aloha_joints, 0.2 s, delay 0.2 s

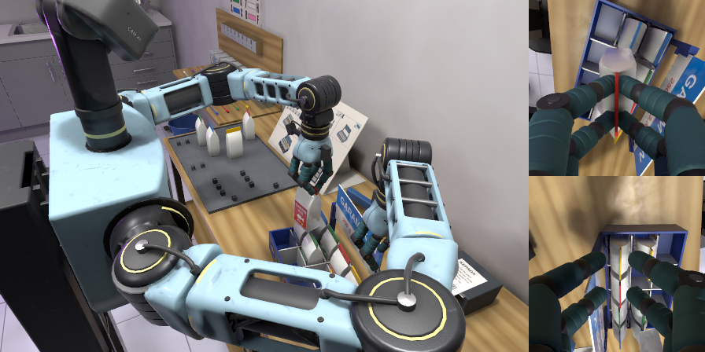R joints 104 54 -99 106 -81 90 64, 464 -219 246, 0 1 -100, -98 22 0, 18, tips 18 -17 131, 19 17 131, -19 17 131, -19 -17 131. L joints 94 16 -81 91 -85 101 83, 442 2 276, -2 1 -100, 99 13 -2, 0, tips 19 6 130, 19 -6 131, -19 -6 130, -19 6 130. Torso joints 782. Base. Camera 62 -552 768, 35 74 -57, 90 -44 -1
[1.636, 0.274, -1.410, 1.585, -1.491, 1.760, 1.450, 0.00, 0.019, 0.006, 0.130, 0.019, -0.006, 0.131, -0.019, -0.006, 0.130, -0.019, 0.006, 0.130, 1.823, 0.945, -1.728, 1.857, -1.412, 1.562, 1.121, 0.16, 0.018, -0.017, 0.131, 0.019, 0.017, 0.131, -0.019, 0.017, 0.131, -0.019, -0.017, 0.131, 0.782, 0.000, 0.000, 0.000]

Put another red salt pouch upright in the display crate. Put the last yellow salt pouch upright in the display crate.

[1.657, -0.017, -1.425, 1.343, -1.515, 1.740, 1.197, 0.00, 0.019, -0.019, 0.114, 0.019, 0.033, 0.099, -0.019, 0.025, 0.109, -0.019, -0.024, 0.109, 1.762, 1.042, -1.759, 1.861, -1.482, 1.519, 1.027, 0.16, 0.018, -0.017, 0.131, 0.019, 0.017, 0.132, -0.019, 0.017, 0.131, -0.019, -0.018, 0.131, 0.782, 0.000, 0.000, 0.000]
